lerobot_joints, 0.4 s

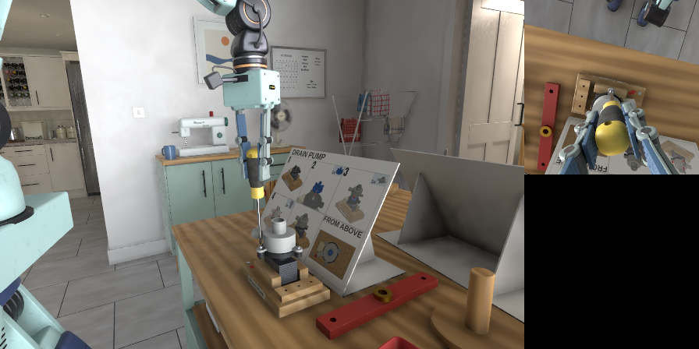R joints 7 18 17 106 -6 57 -28, 477 58 272, 0 0 -100, -65 76 0, 30. Torso joints 369. Base. Camera 362 -501 374, 22 95 -20, 97 -23 -4
{"j1.pos": 7.2, "j2.pos": 18.1, "j3.pos": 17.3, "j4.pos": 106.2, "j5.pos": -6.1, "j6.pos": 56.6, "j7.pos": -27.9, "grip.pos": 22, "t1.pos": 369.1, "forward.pos": 0.0, "left.pos": 0.0, "turn_left.pos": 0.0}

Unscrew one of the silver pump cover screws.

{"j1.pos": -1.3, "j2.pos": 17.6, "j3.pos": 7.6, "j4.pos": 106.1, "j5.pos": -2.5, "j6.pos": 56.5, "j7.pos": 25.1, "grip.pos": 15, "t1.pos": 369.1, "forward.pos": 0.0, "left.pos": 0.0, "turn_left.pos": 0.0}
